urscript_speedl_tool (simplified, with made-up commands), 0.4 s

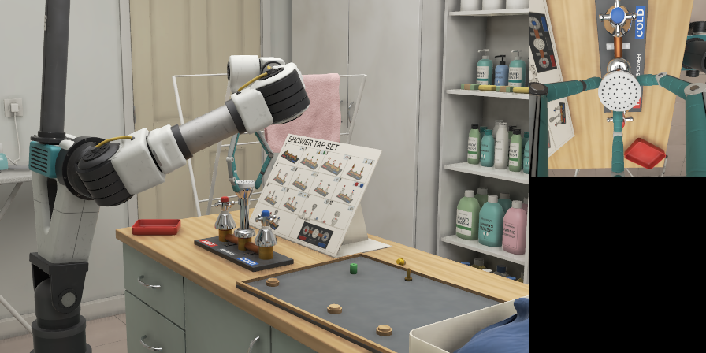R -57 369 1875, 0 100 1, -100 0 -3, 50, tips 0 -31 198, 31 18 199, -23 14 198. Base. Camera 1430, 0 18 98, 100 1 0

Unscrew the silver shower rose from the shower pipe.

speedl(in_tool([0.000, -0.001, 0.001, 0.01, 0.00, -2.16]), a=5)
rq_move(204)
set_thumb([0.000, -0.008, 0.003])
set_index([0.003, 0.002, 0.003])
set_middle([-0.006, 0.003, 0.003])
set_base([0.000, 0.000, 0.000])
